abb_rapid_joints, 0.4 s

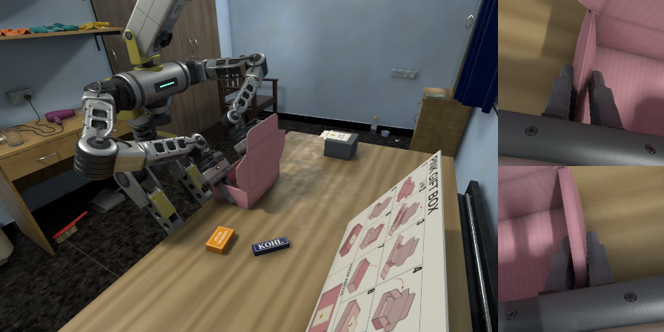R joints 74 46 -104 122 25 -77 97, 455 -163 27, 64 -6 -77, -9 -100 0, 14. L joints 95 19 -121 111 41 -66 108, 474 39 45, 62 -6 -78, -9 -100 0, 18. Torso joints 359. Base. Camera 835 -734 528, -42 76 -49, 89 45 -6
T_ROB_R: MoveAbsJ [74.0,45.6,-103.7,122.2,25.4,-76.5,96.6], vmax, fine, tool0;
T_ROB_R: g_MoveTo 13.9;
T_ROB_L: MoveAbsJ [95.4,18.9,-121.1,111.3,40.6,-66.0,107.5], vmax, fine, tool0;
T_ROB_L: g_MoveTo 18.5;
Set_torso [358.6];
Set_base [0.0,0.0,0.0];

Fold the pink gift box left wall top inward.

T_ROB_R: MoveAbsJ [73.5,45.5,-104.1,121.8,24.5,-75.9,96.8], vmax, fine, tool0;
T_ROB_R: g_MoveTo 13.5;
T_ROB_L: MoveAbsJ [93.9,20.1,-122.6,111.3,36.6,-65.4,108.8], vmax, fine, tool0;
T_ROB_L: g_MoveTo 9.5;
Set_base [0.0,0.1,0.0];
